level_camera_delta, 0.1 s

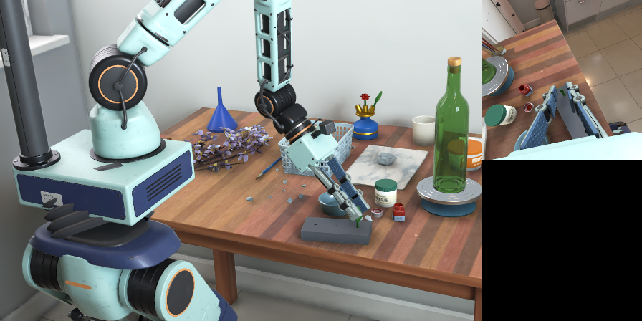R 191 675 1345, 54 76 -36, -56 0 -83, 24. Base. Camera 745, -3 38 92, 100 7 0

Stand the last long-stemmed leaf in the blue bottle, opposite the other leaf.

R499500500500500500476 B500500500
